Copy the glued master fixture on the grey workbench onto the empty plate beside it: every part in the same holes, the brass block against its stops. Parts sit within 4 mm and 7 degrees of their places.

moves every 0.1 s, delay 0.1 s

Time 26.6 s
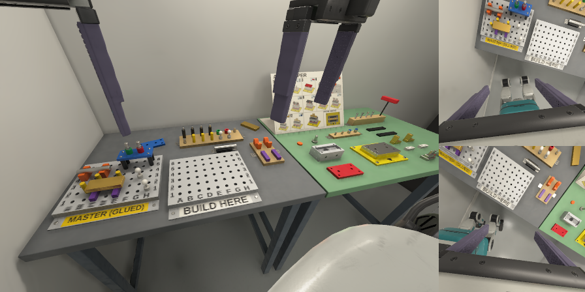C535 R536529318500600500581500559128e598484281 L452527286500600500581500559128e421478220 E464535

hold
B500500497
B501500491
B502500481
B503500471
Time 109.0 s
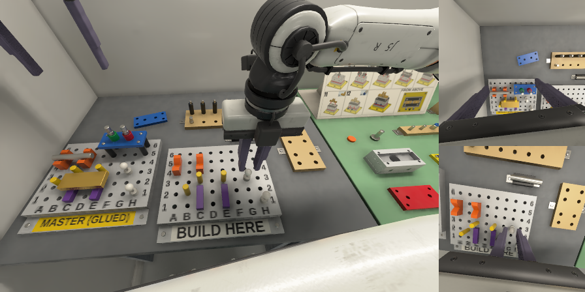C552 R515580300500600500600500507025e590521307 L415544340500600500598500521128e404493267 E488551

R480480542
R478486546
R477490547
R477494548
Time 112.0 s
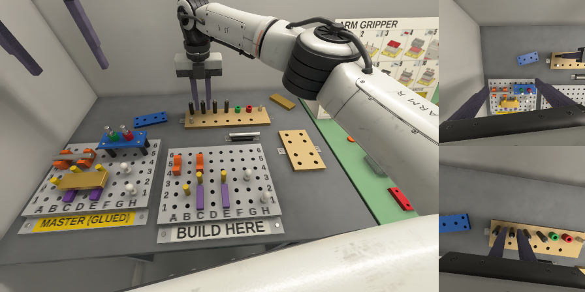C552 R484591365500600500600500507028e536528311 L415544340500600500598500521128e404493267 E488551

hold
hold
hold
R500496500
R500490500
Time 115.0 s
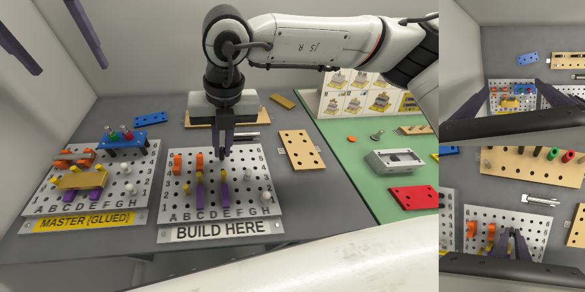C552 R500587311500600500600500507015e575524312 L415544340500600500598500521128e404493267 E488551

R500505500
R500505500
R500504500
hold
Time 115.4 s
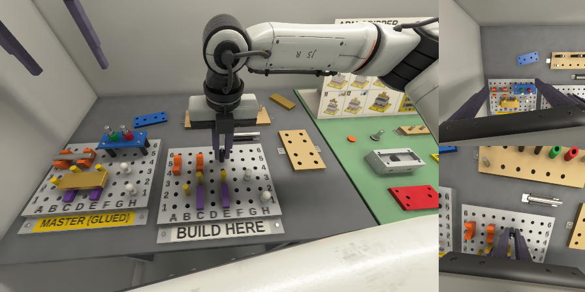C552 R500589311500600500600500507015e576526312 L415544340500600500598500521128e404493267 E488551

hold
R500501500500500500510
R500501500500500500508
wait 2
R500499500500500500503
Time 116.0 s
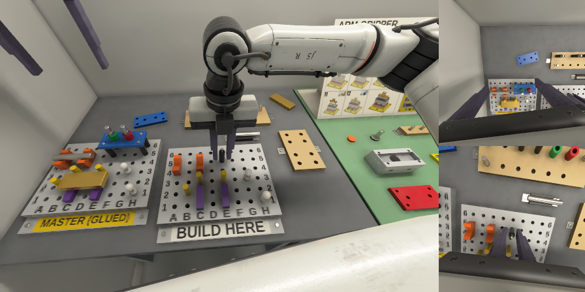C552 R500590312500600500600500507023e576526312 L415544340500600500598500521128e404493267 E488551

R500493500
R500486501
R500475501
R500466503
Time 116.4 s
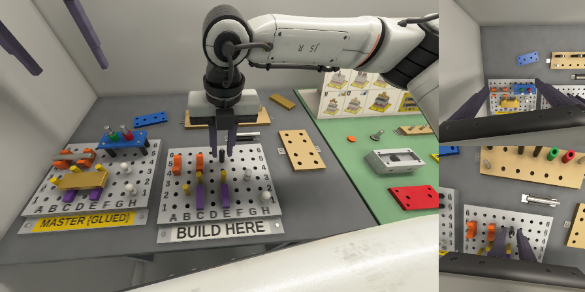C552 R500585312500600500600500507027e576525312 L415544340500600500598500521128e404493267 E488551

R501466514
R502471528
R503480542
R504488550
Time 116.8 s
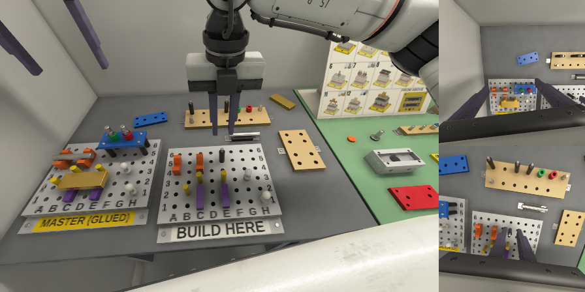C552 R501571321499600500600501507027e575519311 L415544340500600500598500521128e404493267 E488551

R505496554e491497501
R505501555
R505504555
R505508553
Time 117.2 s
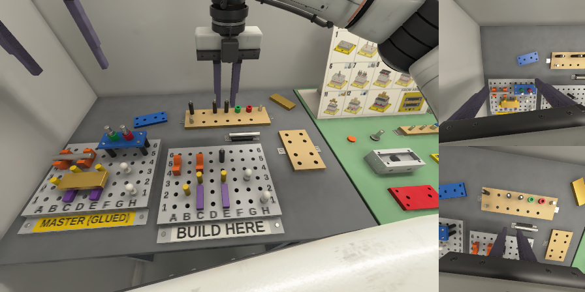C552 R503569344500600499600501507027e570518312 L415544340500600500598500521128e404493267 E488551

R504511548
R503513541
R502515530
R501516519
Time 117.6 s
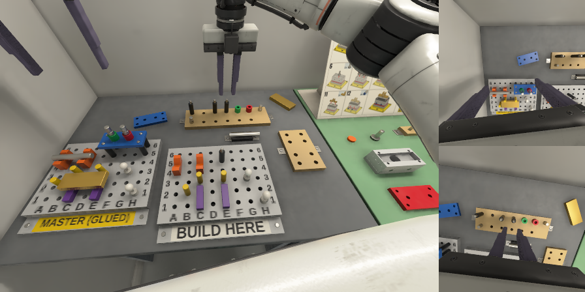C552 R505574363499600499600501507027e560520313 L415544340500600500598500521128e404493267 E488551

R500514510
R500510504
R500505501
hold
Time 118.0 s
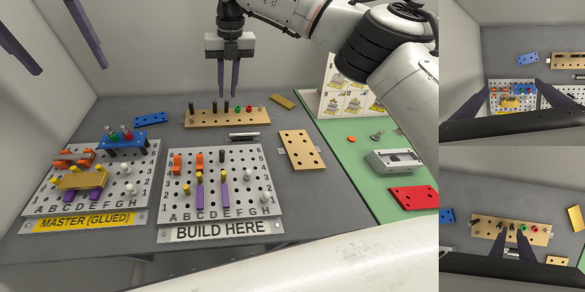C552 R505579367500600500600500507027e557523314 L415544340500600500598500521128e404493267 E488551

hold
R500507500
R500514500
R500521500
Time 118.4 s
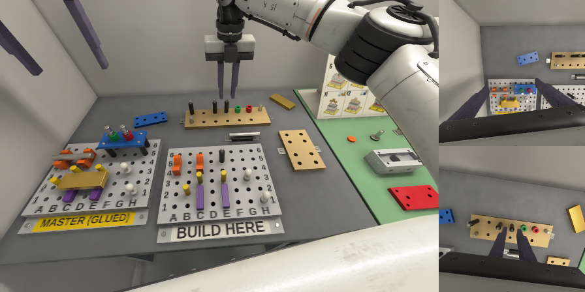C552 R505581367500600500600500507027e557523314 L415544340500600500598500521128e404493267 E488551

R500524500
R500520500
R500512500
R500505500
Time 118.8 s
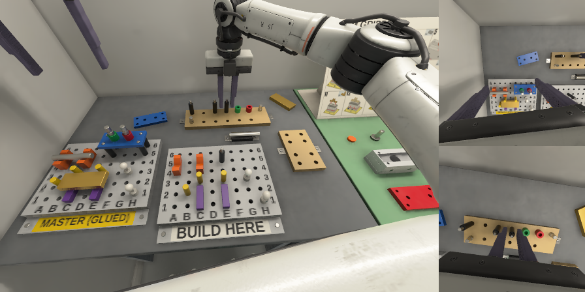C552 R505590367500600500600500507027e558528314 L415544340500600500598500521128e404493267 E488551

hold
hold
R500500500500500500473
hold
hold
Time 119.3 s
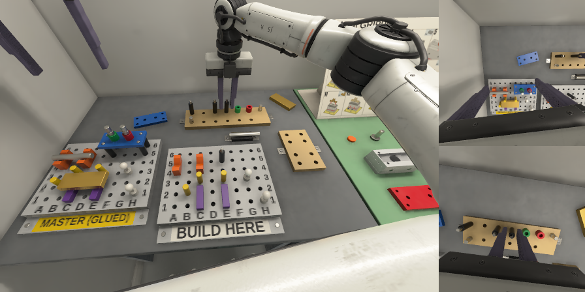C552 R505591367500600500600500507027e559528314 L415544340500600500598500521128e404493267 E488551

hold
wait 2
R500499500
R500493500
R500485499
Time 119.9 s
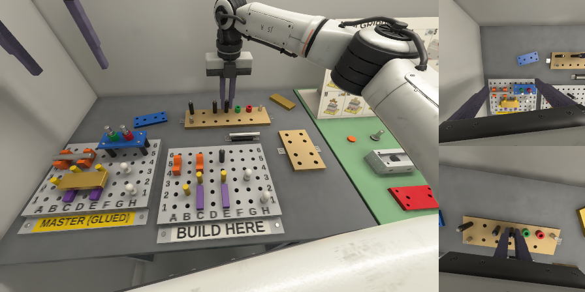C552 R505591367500600500600500507015e559528314 L415544340500600500598500521128e404493267 E488551

R501474496
R503465491
R508465477
R512473463
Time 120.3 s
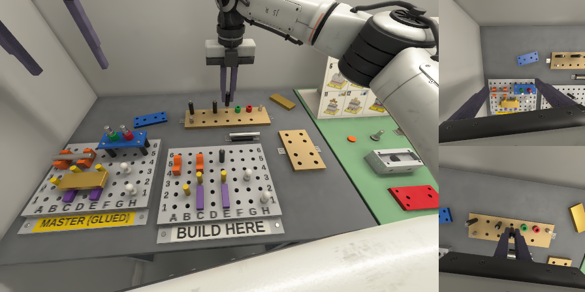C552 R506580365500600501600500507015e560523314 L415544340500600500598500521128e404493267 E488551

R516484454
R517495449
R518503447
R517509447e534503490
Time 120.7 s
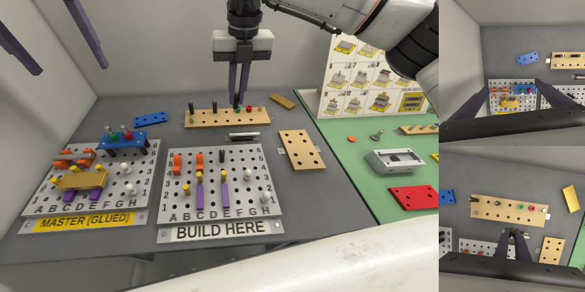C552 R512573346499600502600500507015e577520311 L415544340500600500598500521128e404493267 E488551

R517513449e531503489
R515514453
R513515460
R510515467
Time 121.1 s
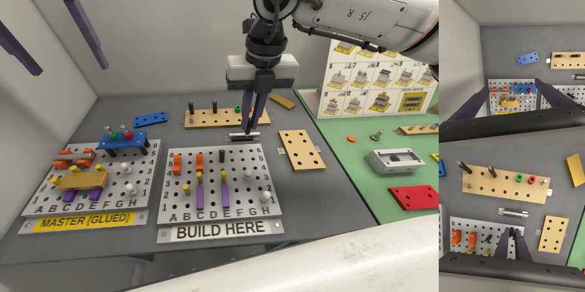C552 R519577324500600502600500507015e591522306 L415544340500600500598500521128e404493267 E488551

R507514477
R505512485
R503510493
R500508498
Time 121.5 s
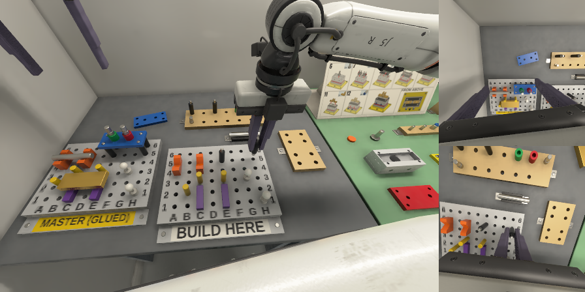C552 R523583314500600500600500507015e597525304 L415544340500600500598500521128e404493267 E488551

R499505500
hold
hold
hold
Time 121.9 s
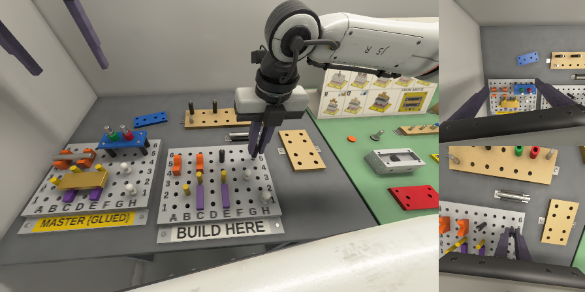C552 R523586313500600500600500507015e597526304 L415544340500600500598500521128e404493267 E488551

R500501500
R500503500
R501505500
R501506500
R500506500
